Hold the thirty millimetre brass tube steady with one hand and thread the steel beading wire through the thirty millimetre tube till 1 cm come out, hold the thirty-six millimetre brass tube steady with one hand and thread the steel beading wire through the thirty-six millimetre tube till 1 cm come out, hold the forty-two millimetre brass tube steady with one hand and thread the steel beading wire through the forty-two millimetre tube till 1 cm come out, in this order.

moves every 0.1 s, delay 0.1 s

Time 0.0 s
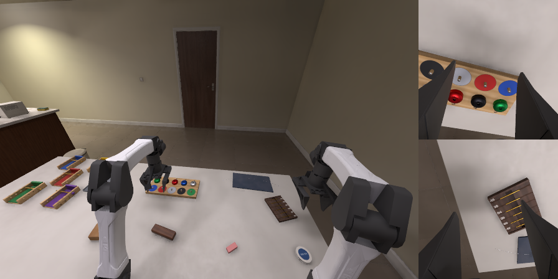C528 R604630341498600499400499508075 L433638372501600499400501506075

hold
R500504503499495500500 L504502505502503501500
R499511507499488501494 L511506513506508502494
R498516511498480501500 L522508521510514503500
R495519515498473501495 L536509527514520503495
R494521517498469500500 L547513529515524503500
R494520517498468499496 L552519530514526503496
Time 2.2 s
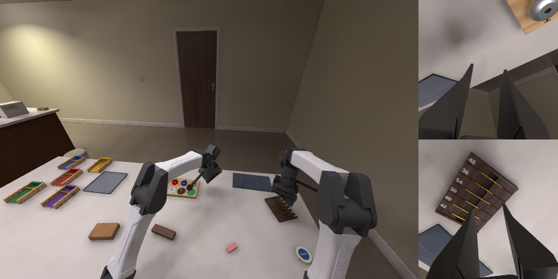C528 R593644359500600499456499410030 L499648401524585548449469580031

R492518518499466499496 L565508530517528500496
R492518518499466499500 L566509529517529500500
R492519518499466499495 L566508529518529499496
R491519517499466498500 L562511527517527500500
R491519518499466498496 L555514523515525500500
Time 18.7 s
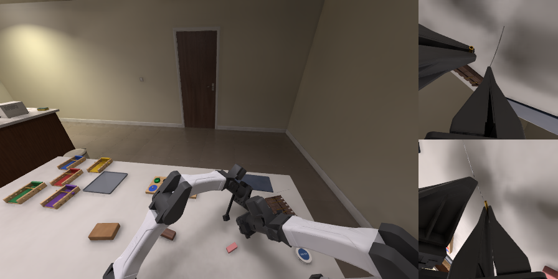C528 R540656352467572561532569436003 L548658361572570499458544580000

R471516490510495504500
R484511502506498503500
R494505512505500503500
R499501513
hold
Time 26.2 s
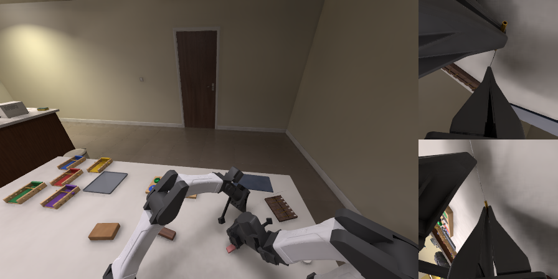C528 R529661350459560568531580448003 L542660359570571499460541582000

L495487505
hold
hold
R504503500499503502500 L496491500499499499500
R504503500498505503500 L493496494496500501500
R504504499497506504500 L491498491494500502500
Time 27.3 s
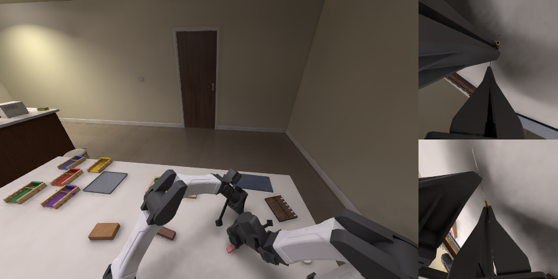C528 R529662350459560568525580445003 L539662356568573497458543580000

hold
R503502500499503501500
L495495496
hold
L496495497497500500518
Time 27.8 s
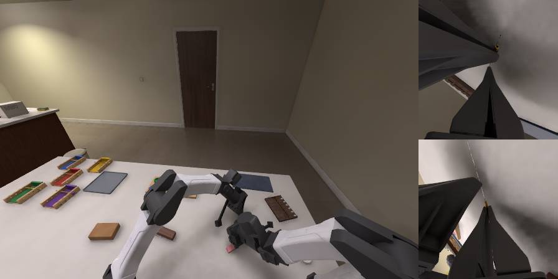C528 R529662350459560568522579443003 L539662355567574495458543580000

hold
hold
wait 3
L497494500
L496493503499500499500
L495492507499501500500
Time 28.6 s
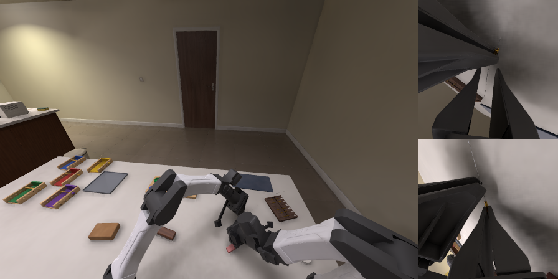C528 R529662350459560568521579443003 L538662355567574494458544579018

R503499500500499499500 L497493514500501499500
R503497500499497499500 L501490520501500497500
R507497501499496498500 L509477523504498491500
R512497501 L514468521506496488500
R515497503500496497500 L515471519507494487500
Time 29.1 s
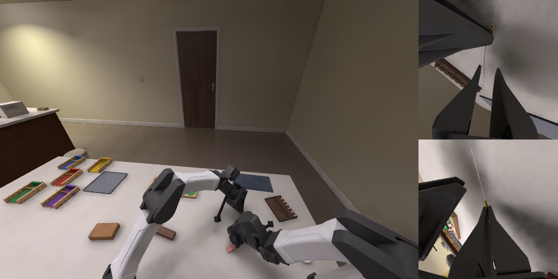C528 R530661350459560568522579443003 L538659359569573497458544579018

R517499504 L517472517508493487500
R519502504499496496500 L517475511507494488500
R521505504499496495500 L516479503506496490500
R522506505 L513482500
R522506505499496495500
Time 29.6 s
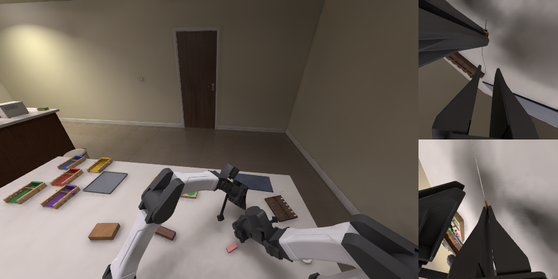C528 R537659354459560569523580445003 L542656362575566503458544580018

R522505505
R521504505499495496509
R520504505500495496500
R520504505
R519506506499495496500
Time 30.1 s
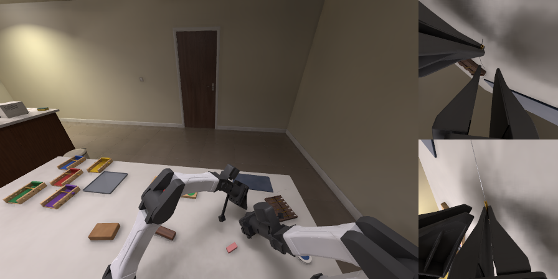C528 R545659358462560570526580445003 L544656362576565504459544580018

R518507508498496496500 L503485499
R520508510497497496500
R520508510497499497500
R515506508
hold
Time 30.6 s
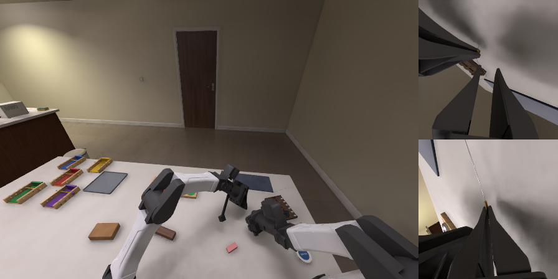C528 R554661361465563569528578444003 L544656362576564504459544580018

hold
hold
L500502495500501503500
L499517491498502507500
L501523489496503509500
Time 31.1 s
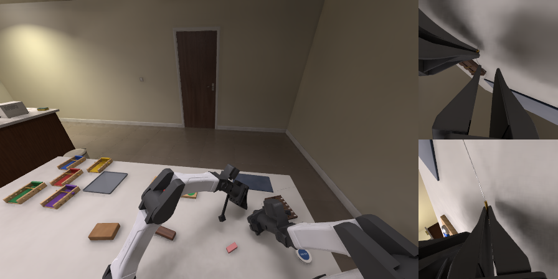C528 R555662362464563569529578444003 L544656362576565504459544580018

L504525487496504510500
L508525487496505510500
L509523487496505509497
L510519489497504508497
L512515492498504506500
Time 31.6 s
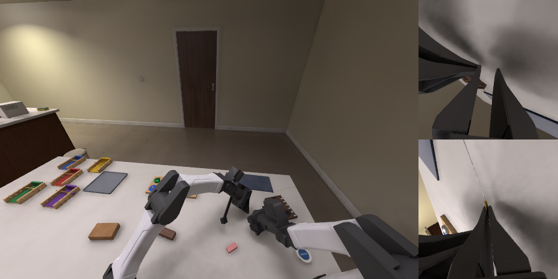C528 R555662362464563569529578444003 L546660359572570499459544580018

L512514495498502505500
L511515495498500504500
L508516495
L506517495
L505515496
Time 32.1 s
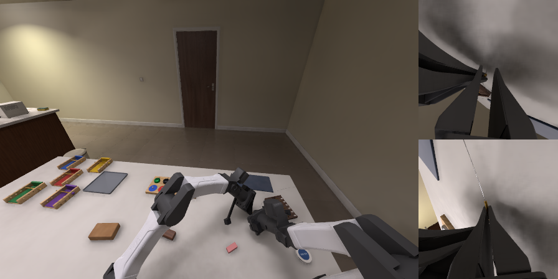C528 R555662362464563569529578444003 L550662357570571496459544580015

hold
hold
L503510499499499503497
hold
L503510498
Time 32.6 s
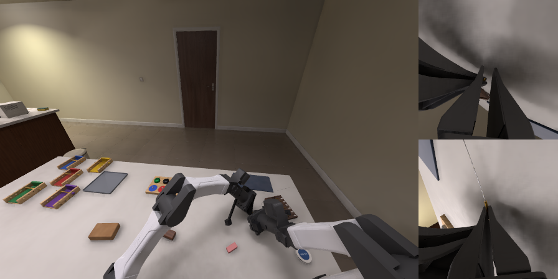C528 R555662362464563569529578444003 L550663357570572496459544580012

L502510497498500502488
L501508497
R499500502 L500507497498499502500
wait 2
R502501503499500499500
R505501503499501499500
R509501504499502499500
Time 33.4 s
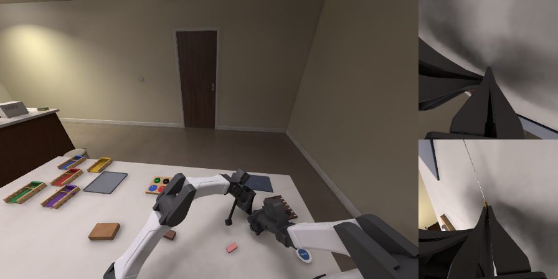C528 R555662362464563569529578444003 L551663357570572497459544580000

R511500505500503500500 L500505498499500501500
R512500505500503500500 L498494500502501498500
R510500504500503500500 L496483501504502495500
L489481498504502494500
L482479494
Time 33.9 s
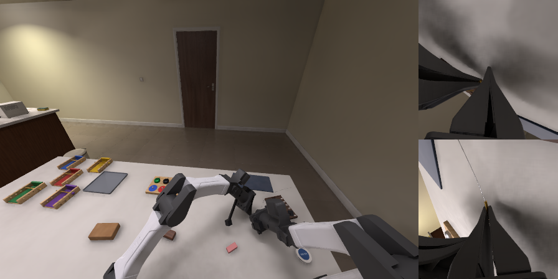C528 R559662363467563570526578443003 L550664358570572497459544580000

L478478491
L477479492
L477481494
L477483494503501495500
L476486493503501496500
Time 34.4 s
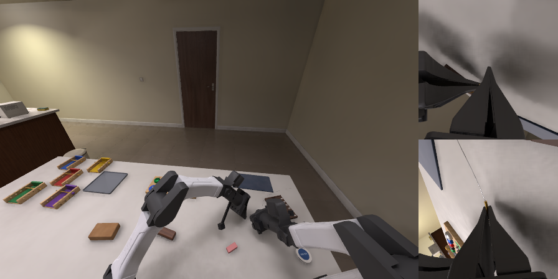C528 R559662363468563571526578443003 L541662353570571497459544580000

L477487492502501496500
L483487494
hold
L497486501503501496500
L500486503
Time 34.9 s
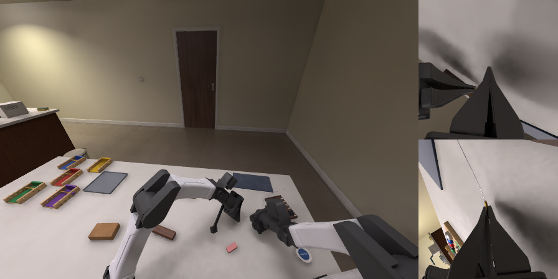C528 R559662363468563571526578443003 L534662350570572496459544580000

hold
L500487503503501496520
L500490502502501497500
L500493502501501498500
L500494501
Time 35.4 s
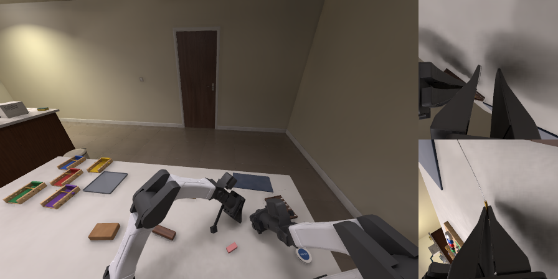C528 R559662363468563571526578443003 L534662350570572496459544580020

L500495501
L501500501498500501500
L503505502496499503500
L508503507497498503500
L516501514498496501500
L523500517500496499500
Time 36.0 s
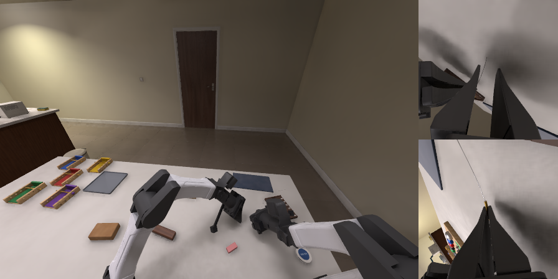C528 R559662363468563571526578443003 L534662350569572496459544580020

L528500517502496497500
L530501516503496497500
L531502516503496496500
L532504514503497496500
L531504512503497496500
